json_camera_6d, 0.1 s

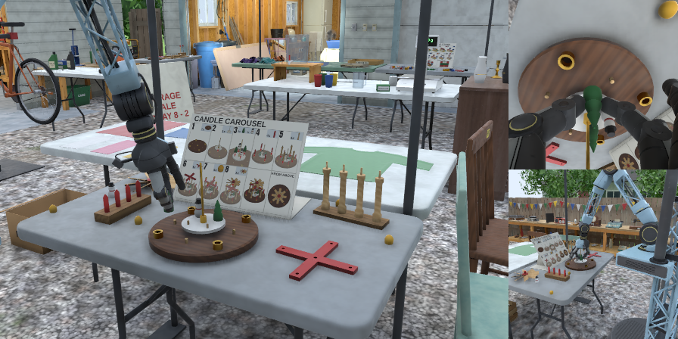R -232 81 1292, 25 90 36, -8 -35 93, 16, tips 0 -21 175, 30 95 176, 0 18 178, -30 94 177. Base. Camera 578, -1 -95 -30
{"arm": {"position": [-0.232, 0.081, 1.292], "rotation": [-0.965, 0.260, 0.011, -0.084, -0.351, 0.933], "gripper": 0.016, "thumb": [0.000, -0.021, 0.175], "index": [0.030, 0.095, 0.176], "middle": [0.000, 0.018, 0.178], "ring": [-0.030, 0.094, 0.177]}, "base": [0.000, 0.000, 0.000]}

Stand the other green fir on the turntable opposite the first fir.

{"arm": {"position": [-0.196, 0.084, 1.283], "rotation": [-0.948, 0.298, -0.110, -0.213, -0.343, 0.915], "gripper": 0.002, "thumb": [0.000, -0.012, 0.172], "index": [0.030, 0.095, 0.176], "middle": [0.000, 0.004, 0.172], "ring": [-0.030, 0.094, 0.177]}, "base": [0.000, 0.000, 0.000]}
